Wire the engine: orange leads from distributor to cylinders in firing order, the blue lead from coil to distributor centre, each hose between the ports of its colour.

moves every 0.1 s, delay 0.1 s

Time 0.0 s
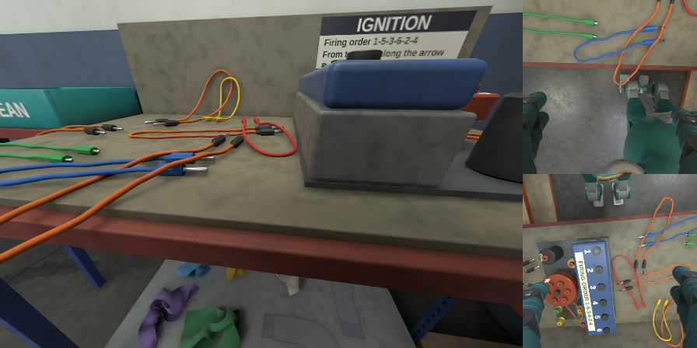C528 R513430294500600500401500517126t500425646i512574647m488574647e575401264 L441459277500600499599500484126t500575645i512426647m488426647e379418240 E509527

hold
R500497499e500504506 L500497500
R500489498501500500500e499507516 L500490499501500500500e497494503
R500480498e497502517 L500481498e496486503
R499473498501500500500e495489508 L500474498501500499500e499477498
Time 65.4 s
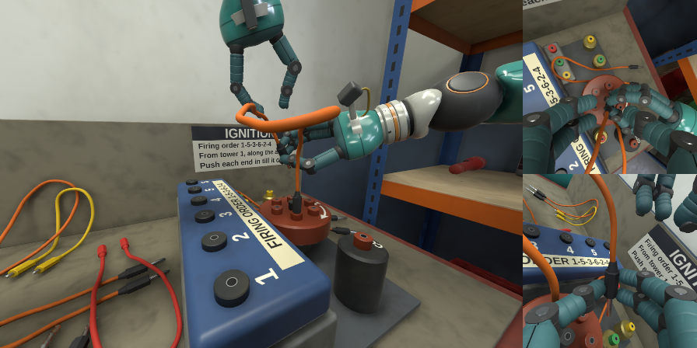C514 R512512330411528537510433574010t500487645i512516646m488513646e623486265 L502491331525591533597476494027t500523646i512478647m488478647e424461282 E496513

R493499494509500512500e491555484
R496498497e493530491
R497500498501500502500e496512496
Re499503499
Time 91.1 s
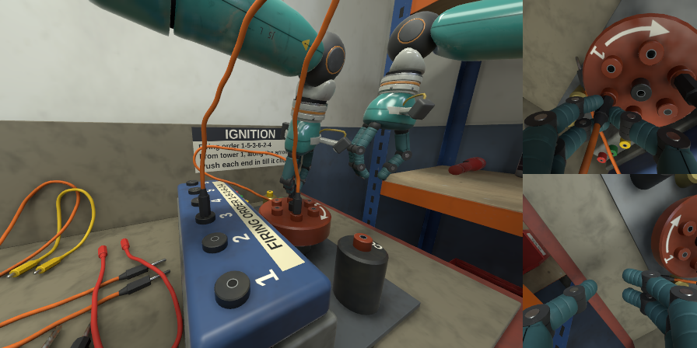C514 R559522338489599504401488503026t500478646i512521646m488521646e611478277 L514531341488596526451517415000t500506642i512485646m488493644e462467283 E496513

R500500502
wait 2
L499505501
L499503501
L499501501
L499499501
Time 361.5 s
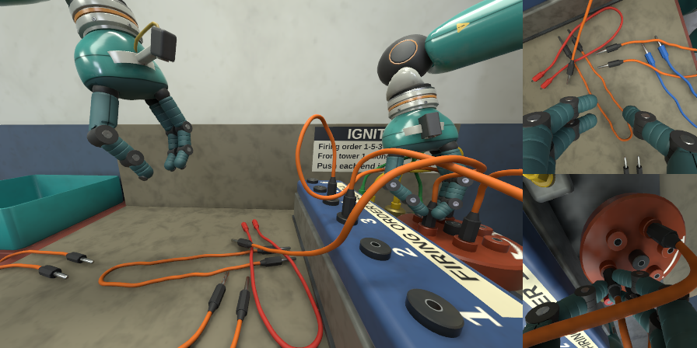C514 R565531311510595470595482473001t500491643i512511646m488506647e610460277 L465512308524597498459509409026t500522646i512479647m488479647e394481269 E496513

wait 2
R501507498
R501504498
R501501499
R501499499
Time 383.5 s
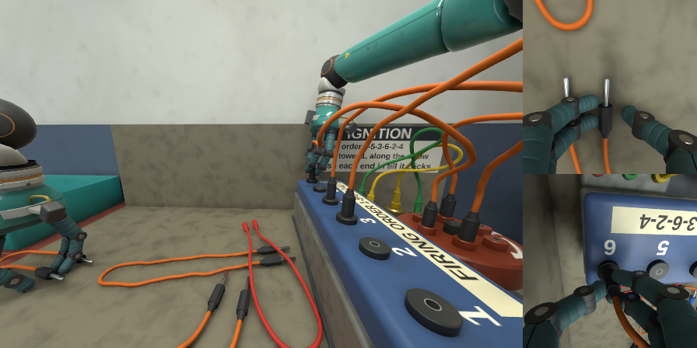C514 R533524356478596486508487401000t500490643i512510646m488503645e569467294 L409559310500600500470500404023t500520645i512480647m488481647e374494244 E496513

Lt500496500i500505500m500504500
R499506499 L499503501t500495500i500505500m500505500
R499503499 L499502502i500505500
R499501499 Lt500495500i500505500m500499500
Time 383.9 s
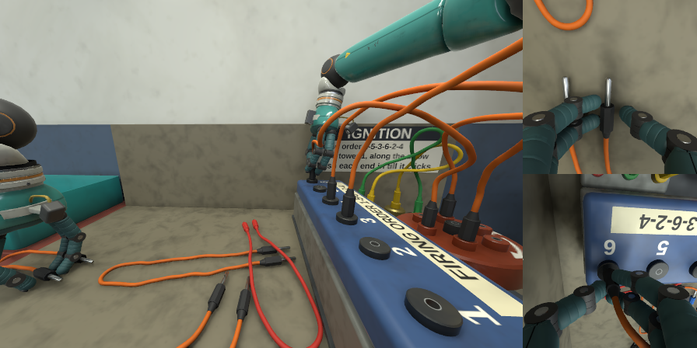C514 R533524356478596486508487401000t500489643i512510646m488503645e570466294 L409559310500600500470500404017t500518645i512484647m488483647e374494244 E496513

R499499500 Lt500495500i500505500
R499498500 Lt500495500i500505500
Lt500497500i500502500
Rt500518491i500482492m500486492 Lt500495498i500504499m500505499
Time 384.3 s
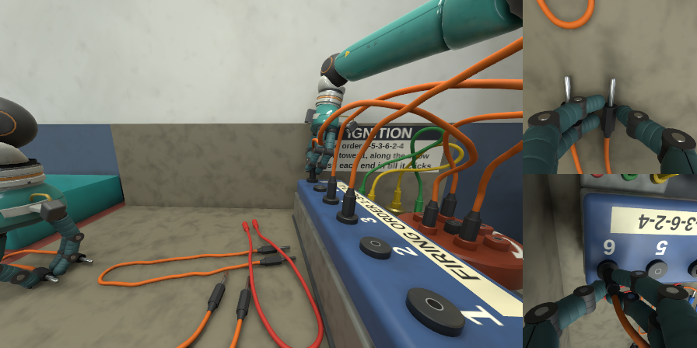C514 R533524356479597485508486401000t500489643i512510646m488503645e570466294 L409558310500600500470500404013t500515646i512487647m488482647e375494244 E496513

Rt500520490i500480491m500485492 L500503500t500490495i500508496m500509497
Lt500486493i500511495m500512496
Rm500485491
Rm500484491 Li500511496
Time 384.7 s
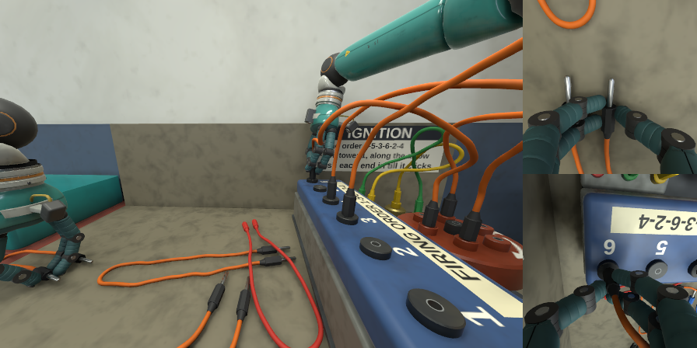C514 R533524356478597485508487401000t500489643i512510646m488503646e570466294 L409559310500600500470500404009t500513645i512488646m488485646e375494244 E496513

Lt500488495
R500500500500500500500 Lt500490496i500510496m500507498
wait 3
L500499500
Rt500515493i500485493m500490494 L500494500t500489495i500511496m500508497
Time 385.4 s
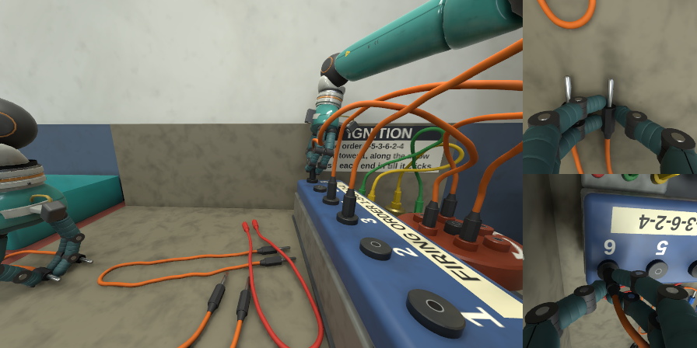C514 R533524356479597485508487401000t500489643i512510647m488503646e570466294 L409559310500600500470500404009t500513645i512488646m488485646e375494244 E496513

Rt500502498i500498497m500504498 L500484500t500490496i500510497m500507498
R500498499t500490502i500509500m500516501 L500473500t500492497i500508497m500506498
R501492499t500488502i500511500m500518501 L504462501
R502484499500499500500t500487503i500511501m500519502 L509452502
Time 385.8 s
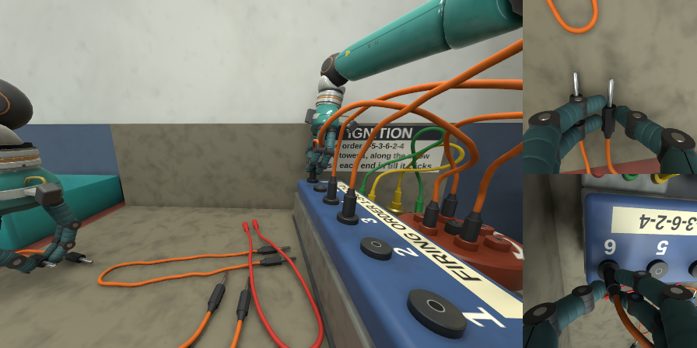C514 R533523356478597485508487401009t500486644i512514646m488510645e570466293 L409550310500600500470500404009t500513645i512488646m488485646e374491244 E496513

R507479498502497499500t500493501m500514501 L516448503501503499500
R510475498504494497500t500498500i500502500m500509500 L522448506502507498500
R513468497508489495500m500501500 L529456507506517494500
R512463495510484493500i500499500m500496500 L534468508511528490500t500491496
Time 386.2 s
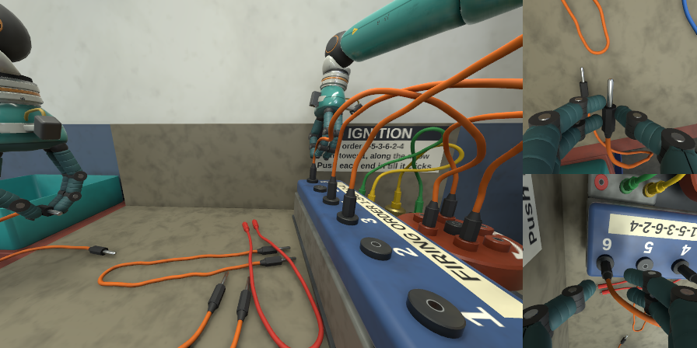C514 R536513355482598489514491401031t500477646i512523647m488526647e572460292 L417528312503600503463504407009t500513645i512488646m488486646e376484248 E496513

R507455493510477492500 L535478507515533489500t500490495i500510496m500507497
R498449491508470491500 L534484507517534489500t500488495i500511496m500508497
R487453490506466493500 L531489507519533491500t500492497i500508497m500505498
R478462489503463495500 L531492507521532492500
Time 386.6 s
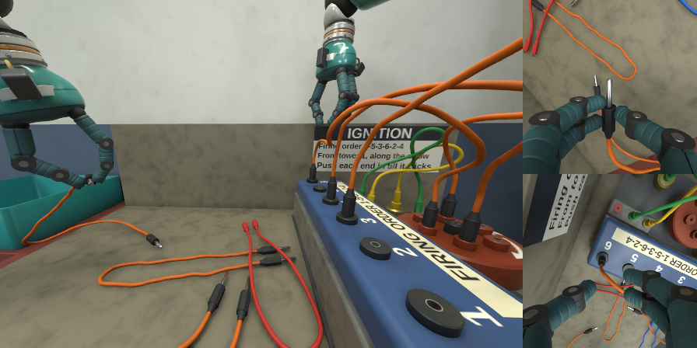C514 R538493352496600498549501413028t500477645i512522647m488522647e576448289 L433518316523595520427530438008t500513645i512488646m488486646e376483249 E496513

R471472488501461497500 L531493507523531494500e496510492
R466479488501461498500 L530494507525530495500
R464484488501461500500 L530495507526529496500
R463488487502461501500 L530495507528528498500
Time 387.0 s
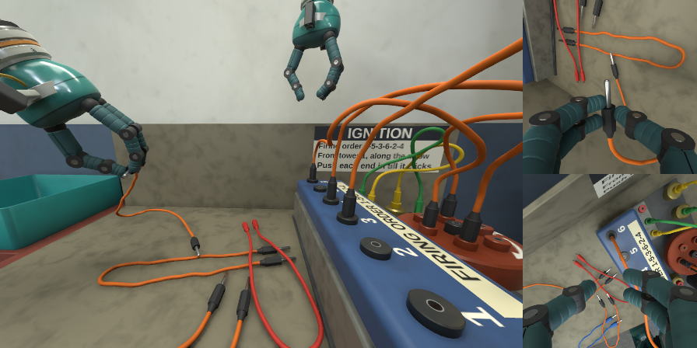C514 R525481347500600500589500454028t500477645i512522647m488522647e567442288 L446515320543583536413549491008t500513645i512488646m488486646e374488246 E496513

R463493487504462501500 L530496507529526499500
R464497487506462502500 L530496507531524500500
R466502485508462503500 L530497507532522501500
R469507485511464503500 L529497506533521502500
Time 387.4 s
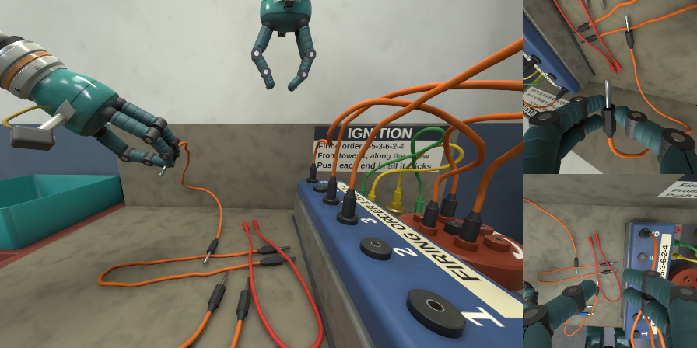C514 R509478342497600506599503510028t500477645i512522647m488522647e562440287 L460513323559564549420541544008t500513645i512488646m488486646e375497244 E496513

R471511485514465503500e518500499 L530497507535519503500
R472514485516466502500 L530497507536516504500
R476514485516471501500 L530497507536514505500t500492497i500508497m500506498
R480511487514476501500 L530496507537512505500
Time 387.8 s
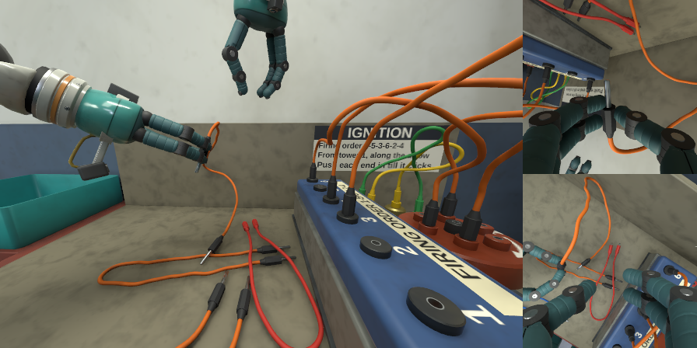C514 R496483336487596523581497558028t500477645i512522647m488522647e568440287 L473511327571540559435504576008t500513645i512488646m488486646e378507244 E496513

R486509492510483501500 L530497507537509505500
R491507495506490500500 L529498508537507505500
R496503498503495500500 L525498507533505505500m500505498
L521498505528502505500
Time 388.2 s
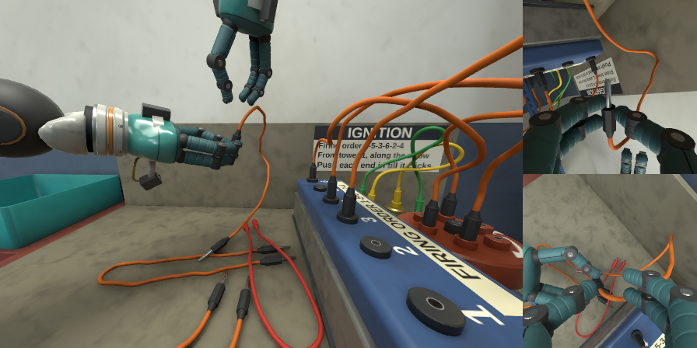C514 R491486332480592533566488574028t500477645i512522647m488522647e572441287 L486510330577513563447457573008t500513645i512488646m488486646e385516245 E496513

L515498504520501503500
L510499503513500502500m500506498
hold
hold
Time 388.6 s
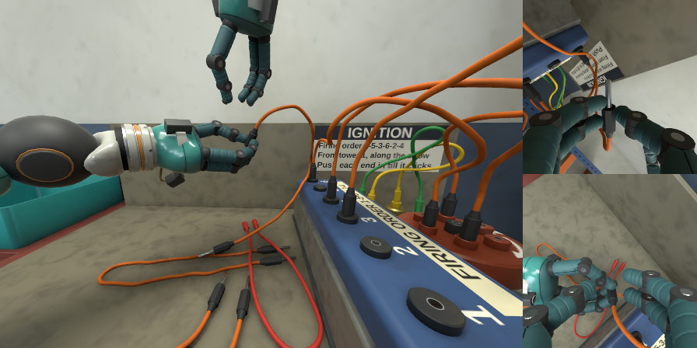C514 R491486332480592533566488574028t500477645i512522647m488522647e572442287 L492509332577500563451436559008t500513645i512489646m488486646e391522247 E496513

hold
L500500500
R501501500
R504506498499500500500
R508513496498500500500
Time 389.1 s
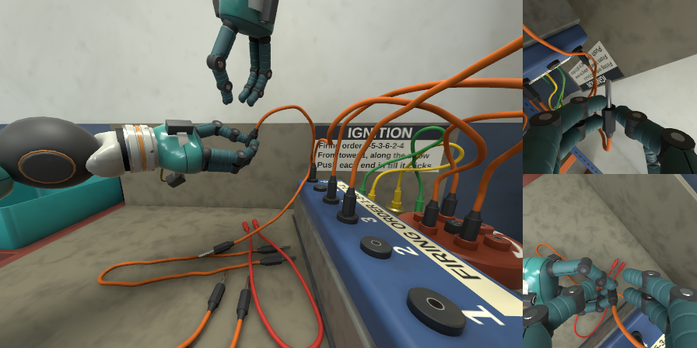C514 R491487332480592532566488574028t500477645i512522647m488522647e573442287 L492509332577500564451436559008t500513645i512489646m488486646e391523247 E496513

R512520495496499499500
R515525494495498499500
R513525495496498499500
R510522497497499500500
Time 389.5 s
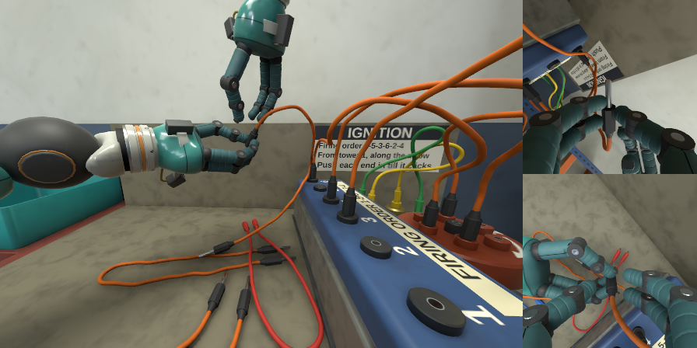C514 R496496330480594527565492576028t500477645i512522647m488522647e577445288 L492509332577500564451436560008t500513645i512489646m488486646e391523247 E496513

R504517499
R500513501499500500500
R498508501
hold
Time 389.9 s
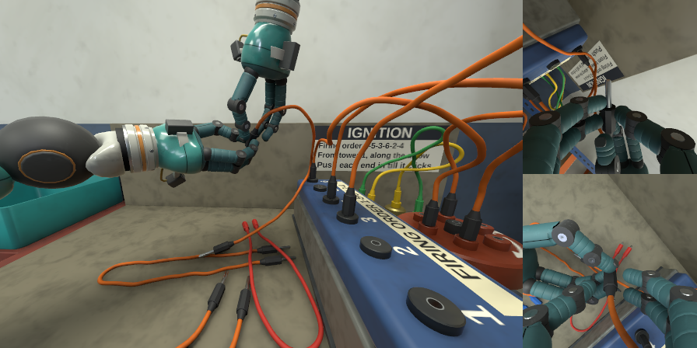C514 R498503330480595525564494576028t500477645i512522647m488522647e579449289 L492509332577500564451436559008t500513645i512489646m488486646e391523247 E496513

hold
hold
R500498501t500505500i500495500m500495500
hold
Rt500505500i500495500m500495500
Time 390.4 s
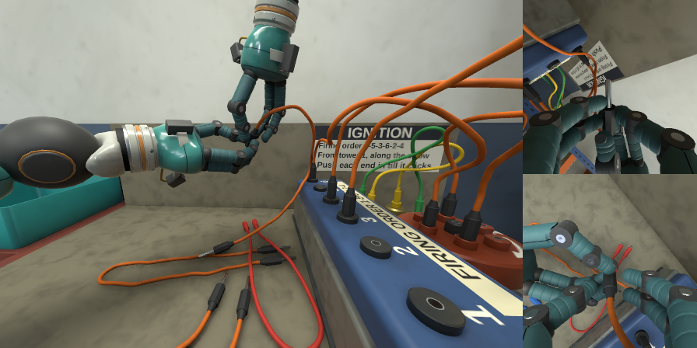C514 R498503330480595525564494576024t500479645i512520647m488520647e579450289 L492509332577500564451436559008t500513645i512489646m488486646e391523247 E496513

Rt500505500i500495500m500494500
Rt500505500i500495500m500495500
Rt500505500i500495500m500494500
Rt500505500i500495500m500494500
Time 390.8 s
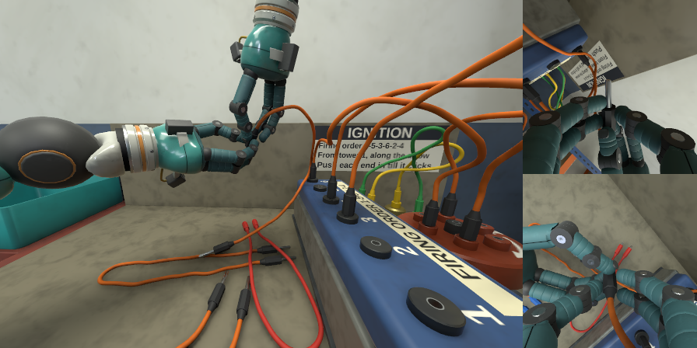C514 R498503330480595525564494576012t500485646i512514647m488514647e579450289 L492509332577500564451436559008t500513645i512489646m488486646e391523247 E496513

Rt500499500i500495500m500494500
Ri500495500m500494500
Ri500494499m500499499
Ri500494499
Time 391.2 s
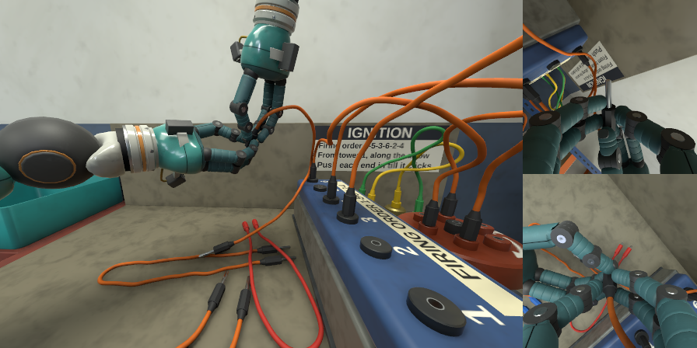C514 R498502330480595525564493576008t500484646i512510647m488509648e579450289 L492509332577500564451436560008t500513645i512489646m488486646e391523247 E496513

Rt500507497i500497498m500495497
Rt500517493i500491496m500487495
Rt500525488i500484492m500481492
Rt500523489i500483492m500482492
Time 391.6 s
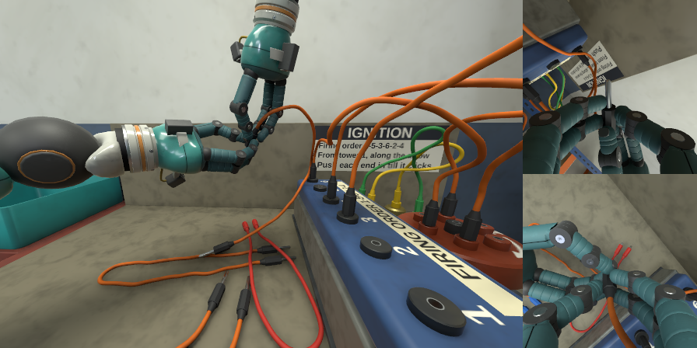C514 R498502330480595525564493576005t500486645i512508646m488508646e579450289 L492509332577500564451436559008t500513645i512489646m488486646e391523247 E496513

Rt500517493i500487494m500486494
Rt500518491i500485492m500483492
Lt500496499i500504499m500503499
Rt500516492i500487493m500485493 Lt500499500i500501500m500500501
Rt500518491i500485493m500483492 Lt500502500i500498500m500498500
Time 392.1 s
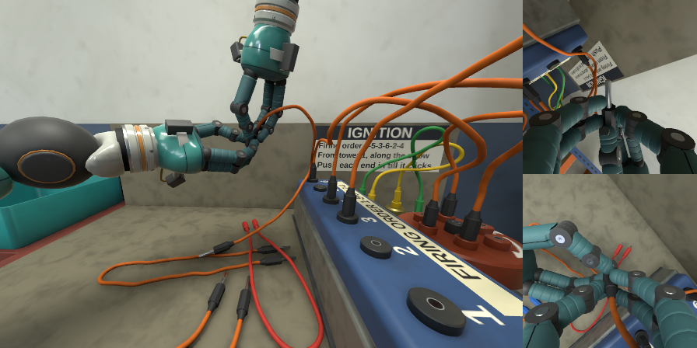C514 R498503330480595525564493576004t500487645i512508646m488508647e579450289 L492509332577500564451436559008t500513645i512489646m488486646e391523247 E496513

Rt500517492i500486494m500484493 Lt500503500i500497500m500497500
Rt500516493i500487494m500485493 Lt500504500i500496500m500496500
Lt500507500i500492500m500494500
Lt500508500m500496500
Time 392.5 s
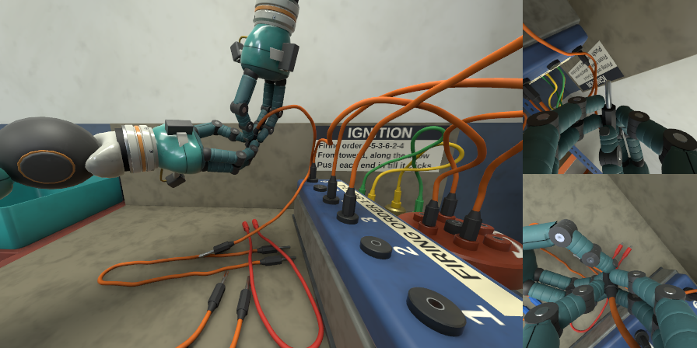C514 R498502330480595525564494576004t500487645i512508646m488508647e579450289 L492509332577500564451436559013t500515645i512486646m488483646e391523247 E496513

Lt500508500
Lt500503500
hold
L496500497t500499500
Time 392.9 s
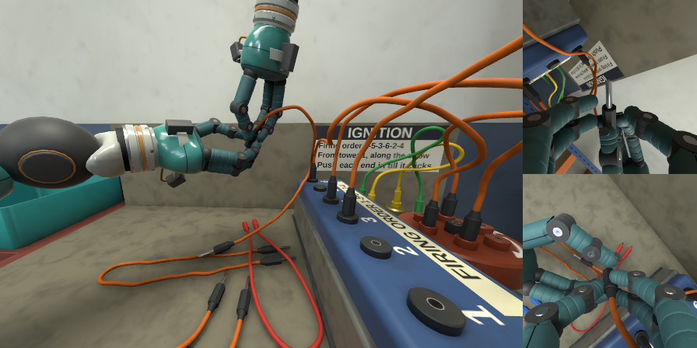C514 R498503330480595525564494576004t500487645i512508646m488508647e579450289 L492509332577500564451436559027t500524645i512479646m488479646e391523247 E496513

L489500491
L483500486
L482501485
L487500489
